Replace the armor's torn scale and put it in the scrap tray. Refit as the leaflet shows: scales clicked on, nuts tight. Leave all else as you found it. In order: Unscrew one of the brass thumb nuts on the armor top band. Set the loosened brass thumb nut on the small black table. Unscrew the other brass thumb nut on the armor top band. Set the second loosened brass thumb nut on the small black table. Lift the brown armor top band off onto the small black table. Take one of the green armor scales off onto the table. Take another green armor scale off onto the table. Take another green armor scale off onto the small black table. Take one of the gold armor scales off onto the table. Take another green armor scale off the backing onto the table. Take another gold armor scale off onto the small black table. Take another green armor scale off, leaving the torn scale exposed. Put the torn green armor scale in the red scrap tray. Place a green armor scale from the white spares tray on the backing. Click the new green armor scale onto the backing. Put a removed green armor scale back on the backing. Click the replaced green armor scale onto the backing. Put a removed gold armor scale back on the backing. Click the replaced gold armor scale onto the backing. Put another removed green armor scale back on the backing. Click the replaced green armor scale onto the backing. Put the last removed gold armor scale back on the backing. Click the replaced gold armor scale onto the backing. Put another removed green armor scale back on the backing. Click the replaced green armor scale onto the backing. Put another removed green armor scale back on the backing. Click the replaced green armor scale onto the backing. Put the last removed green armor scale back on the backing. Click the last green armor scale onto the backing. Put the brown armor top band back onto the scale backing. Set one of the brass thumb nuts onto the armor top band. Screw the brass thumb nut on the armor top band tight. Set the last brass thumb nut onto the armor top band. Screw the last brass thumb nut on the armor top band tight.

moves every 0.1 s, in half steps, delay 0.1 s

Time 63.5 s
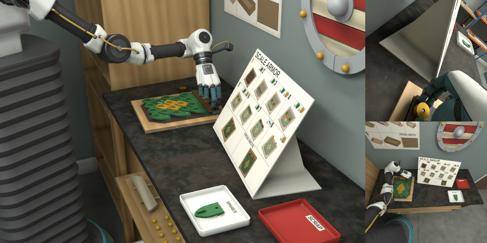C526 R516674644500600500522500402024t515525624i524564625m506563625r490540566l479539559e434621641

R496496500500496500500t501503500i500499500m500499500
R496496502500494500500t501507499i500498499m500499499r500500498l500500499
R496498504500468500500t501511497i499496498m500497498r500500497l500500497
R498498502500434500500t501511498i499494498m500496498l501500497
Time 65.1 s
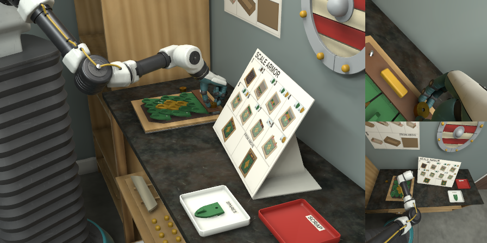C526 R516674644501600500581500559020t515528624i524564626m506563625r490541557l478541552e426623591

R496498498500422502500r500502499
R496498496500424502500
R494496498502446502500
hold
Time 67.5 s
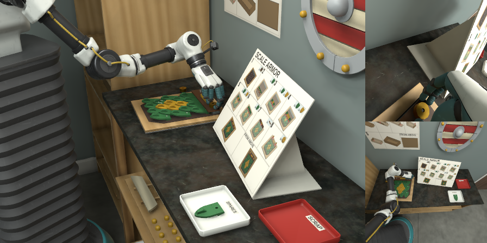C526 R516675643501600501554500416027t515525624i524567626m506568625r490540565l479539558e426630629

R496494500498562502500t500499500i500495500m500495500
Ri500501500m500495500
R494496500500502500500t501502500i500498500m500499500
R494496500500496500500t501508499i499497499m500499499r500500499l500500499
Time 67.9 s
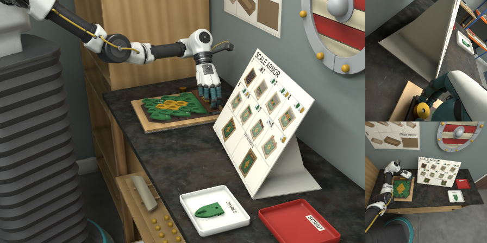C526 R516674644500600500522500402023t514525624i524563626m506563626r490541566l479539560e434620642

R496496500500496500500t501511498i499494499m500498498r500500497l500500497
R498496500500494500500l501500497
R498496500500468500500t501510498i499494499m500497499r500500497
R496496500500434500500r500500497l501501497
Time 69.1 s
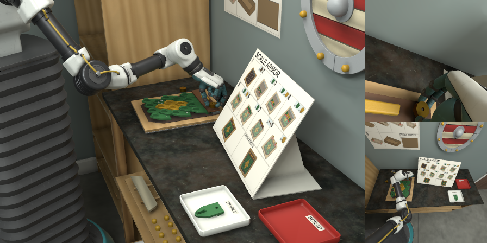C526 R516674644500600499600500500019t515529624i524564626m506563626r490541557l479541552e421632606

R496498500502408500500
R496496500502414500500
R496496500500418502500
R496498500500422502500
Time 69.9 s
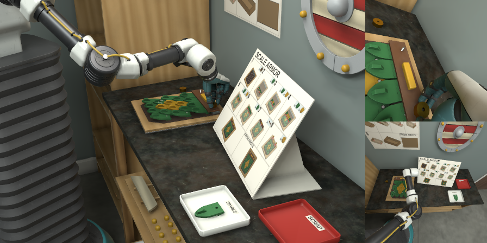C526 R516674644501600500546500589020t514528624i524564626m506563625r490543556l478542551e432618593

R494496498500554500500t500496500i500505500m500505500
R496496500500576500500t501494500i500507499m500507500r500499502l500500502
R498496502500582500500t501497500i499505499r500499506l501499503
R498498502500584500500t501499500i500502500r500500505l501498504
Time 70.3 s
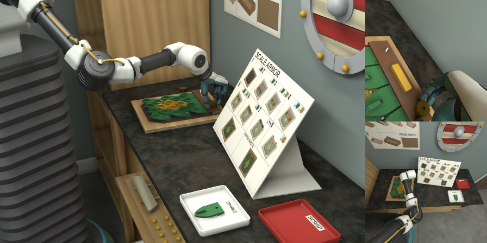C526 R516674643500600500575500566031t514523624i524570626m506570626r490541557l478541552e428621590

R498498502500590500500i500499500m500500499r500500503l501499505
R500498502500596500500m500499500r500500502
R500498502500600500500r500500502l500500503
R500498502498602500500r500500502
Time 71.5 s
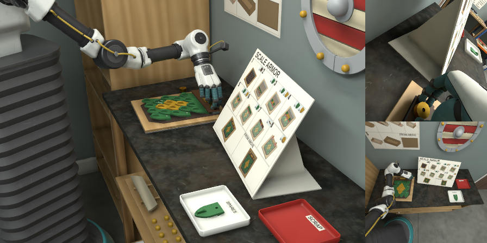C526 R516675644500600500528500404024t514526625i524565625m506565626r490541566l478539560e431624638

Ri499495500m500499500
R496496500500498500500t501505499i499499499m500498498
R496496502500496500500t501511498i499498499m500497498r500500498l501500498
R496496502500494500500t501512498m500496498r500500497
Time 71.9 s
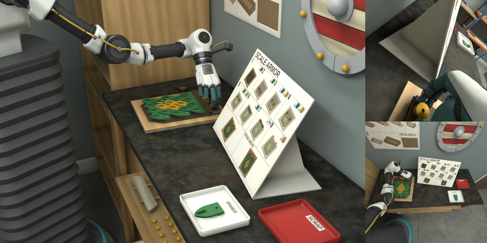C526 R516674644500600500524500403021t515526624i524563625m506562625r490541565l478539559e433621641

R496496500500472500500t501509498i499497499l501501497
R498496498500438500500i499495498r500500497
R498496498500414500500t500508498r500500497l501500498
R498496498500404500500l500500498
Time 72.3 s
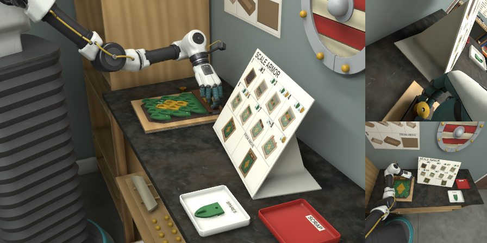C526 R516674644500600500550500413020t516527624i524563625m506562625r490541562l479540556e430626636

R498496500500402500500r500500497l500500498
R498496500502402500500t499509498l500500498
R496496502502402500500t499510498i499494499m500496499r500501497l500501498
R496496502502402498500t499511497l500501498
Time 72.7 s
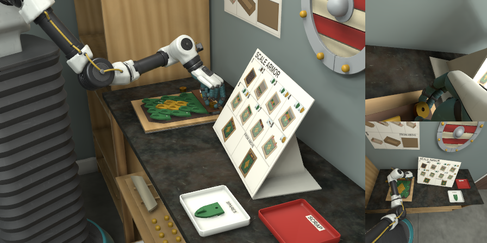C526 R516674643500600499596500473020t515528624i524564625m506562625r490541559l479540554e421633611

R496496502502404500500i499493498m500495498r500501498l500501498
R496496500502404500500t499509498r500501498l500501498
R496496500500406500500i499492498
R496496500502414500500
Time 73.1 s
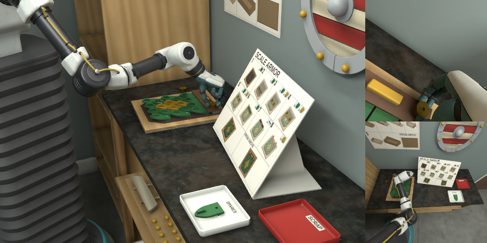C526 R516674643501600499595500532019t514529624i524564626m506563625r490542556l478541551e422629597

R496496500502418502500
R496496500500420502500
R496498500500422502500
R496496500502444502500t502509498r499501500
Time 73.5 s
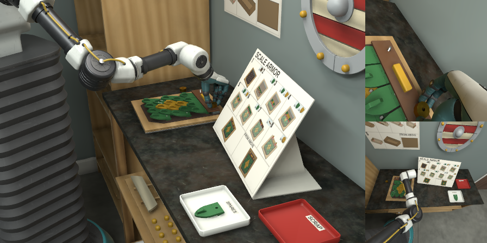C526 R516674644501600499556500583019t513529624i524564626m506562625r490542556l478542551e430619592

R494496498502474502500
R494496498
hold
hold
R494496498500500502500t501506499i499496499m500496499
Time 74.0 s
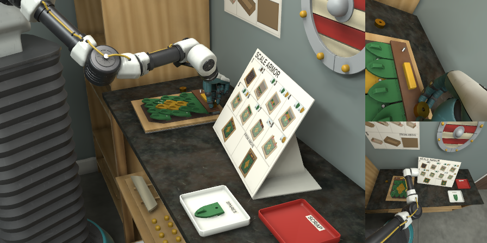C526 R516674644501600500546500589019t514528624i524563626m506562625r490543556l478542551e432618593

R494496498500504502500t500501500i500499500m500499500
R494496498500530502500t500498500i500501500m500501500
R494496498500560500500t500496500i500503500m500503500
R494498498500578500500t501494500i500507500m500506500r500500501l500500501
R498498500500584500500t501496500i500506499m500506499r500499502l501498503
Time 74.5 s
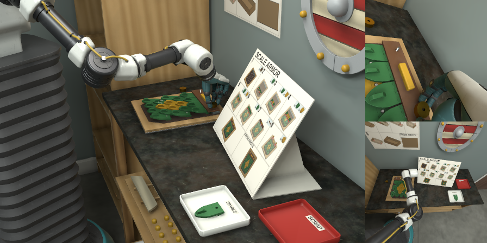C526 R516674644500600500567500574026t513526624i524566626m506566626r490543556l478542551e427621590

R500498502500586500500t501499500r500498506l501498505
R500498502500592500500i500500499r500499504l500499503
R500498502500598500500i500499500m500499500l500500502
R500498502500602500500m500499500r500500502l500500502
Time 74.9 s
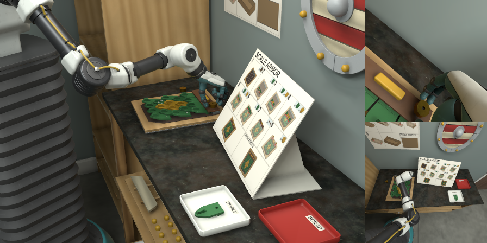C526 R516674643500600500595500531033t514523624i524571625m506571625r490541561l478540555e423627595

R498498502500602500500
R498496500498602500500r500500502
R498496500498602500500r500500502l501500502
R500496502498602500500r500500502
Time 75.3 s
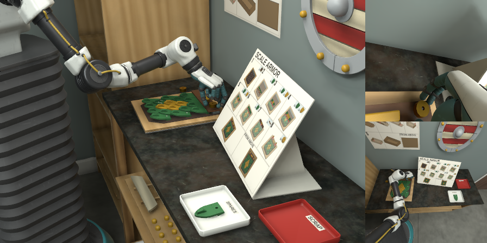C526 R516674643500600501592501462032t514523624i524570625m506570625r490541563l478540557e421633614

R498498502498600500500t501505500i500496500m500495500r500499503l501499502
R498496502498598500500
R496496500498590500500t500505500i500496500m500495500
R496494500498560500500t500499500i500496500m500495500
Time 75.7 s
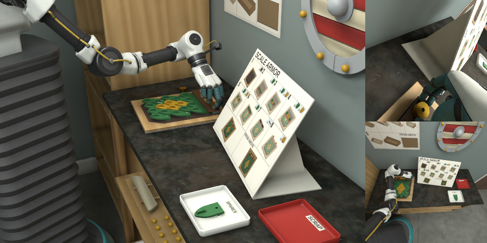C526 R516675644500600501539500408025t515527625i524567625m506566625r490540566l479539559e431624639

Rt501500500i500496500m500495500
R496494500500502500500i500495500m500495500
R498494500500496500500i500495500m500500499
R498496500500496500500t501506499i499499500m500498499
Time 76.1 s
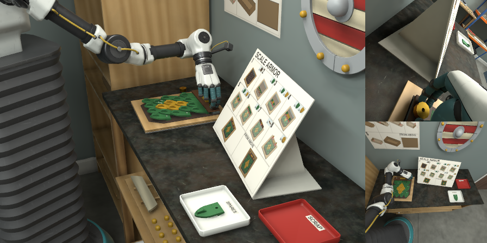C526 R516674644501600500523500403022t514525625i524563626m506562626r490540566l479539560e433621641

R498496502500492500500t501511498i499498499m500497499r500501498l500501498
R496496502500466500500t501513497m500496499r500500497l501500497
R496496500500434500500i499496498m500495498
R498496498500412500500t501511497i499493498m500493497r500500497l501500497
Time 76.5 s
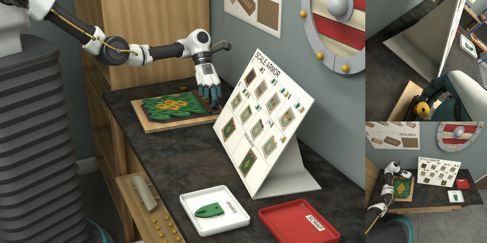C526 R516674644500600500532500405020t515528625i524564626m506563626r490540564l479539558e432623639

R498496498500404500500r500500497
R498496500500402500500t500511497l500500498
R498496500500402500500t499512497r500500497l500500498
R496496502502402500500i499493498m499494498l500500498
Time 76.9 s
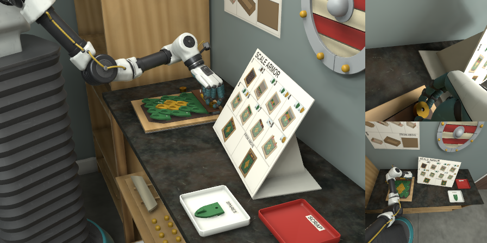C526 R516674643500600499583500444019t516528624i524563625m507561625r490540561l479539555e423633621

R496496502502402500500r500501497l500501498
R496496500502400500500l500501498
R496496500500402500500
R496496500502406500500r500501498l500501499
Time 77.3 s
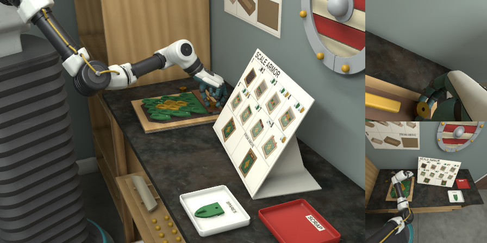C526 R516674644500600499600500510019t515528624i524564626m506562625r490541558l479540553e421630601

R496496500502414502500
R496496500502430502500t500506499i499495499m500496499r500501499
R496496500502458500500t500501500i500499500m500499500r500500501
R494496500502496500500t500498500i500502500m500502500r500499501l500499501
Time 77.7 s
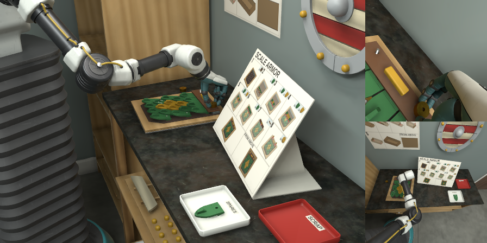C526 R516674644501600499574500568020t514528624i524564626m506562626r490542556l478541551e427621590

R494496498500538502500t500497500i500504500m500504500
R496498500500568502500t501495500i500506500m500507500r500499502
R498500500500588502500t501496500m500506499r500500504l500500502
R498500500500598500500t501498500r500500503l501499505
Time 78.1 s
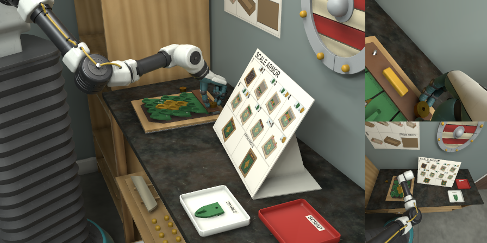C526 R516674644500600500589500545029t514524625i524569626m506568626r490540558l478540552e423626594

R500498500500604500500i500500499m500501500r500501505
R500498500500604500500t500501500l500500503
R500498500500604500500r500501503l500500502
R500498502498604500500r500500502l500500502
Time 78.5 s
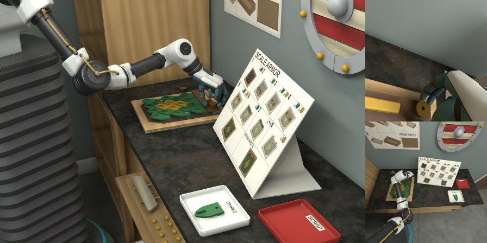C526 R516674643500600501597500476032t515523624i524570625m506570626r490541564l478539557e421633612

R498498502498602500500
R498496502498602500500t500504500i500498501m501496500r500499502
R498496500498602500500t500505500i500496501m501494500
R498496500498598500500t500505500i500496500
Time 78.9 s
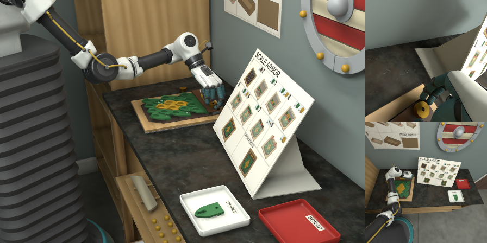C526 R516674644500600501566500425030t515525624i524570625m506570626r490541565l478539559e425631628

R496496500498572500500t501500500i500493500m500494500
Rt500499500i500494500m500494500
Ri500494500m500499500
R494494500500498500500t500504499i500498499m499497498
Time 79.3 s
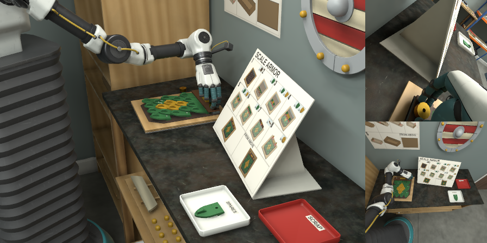C526 R516674644500600500522500403023t515526625i524563626m507564626r490540566l478539559e434621641

R494494502500496500500t501510498i499498499m499496498r500500498l501500499
R496496502500496500500t501512497i499497498r500500497l501500497
R496496502500476500500t500509498
R496496500500442500500i499495498r500500497
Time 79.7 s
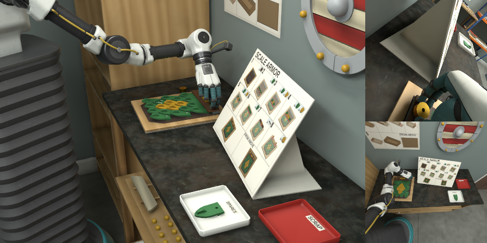C526 R516674644500600500525500403020t515528624i524564626m506563626r490540564l479539557e432623640

R496496498500418500500m500496498r500500497l500500498
R496496498500408500500t500508498i499494498l500500498
R498496500500402500500t499509498i499493498m500495498r500500497l500501498
R498494500500400500500t499511497l501501498
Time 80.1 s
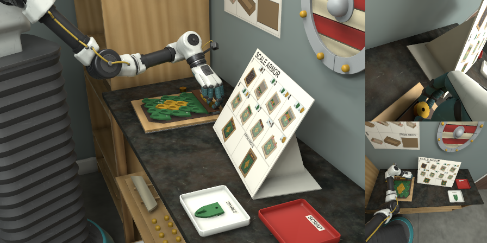C526 R516674644500600500568500426020t516528624i524564625m506562625r491540561l479539555e425631628

R496494500500400500500r499500497l500501498
R496496500502402500500i498492498l500501498
R496496500502402500500t498510497r500501498
R496496500502400500500
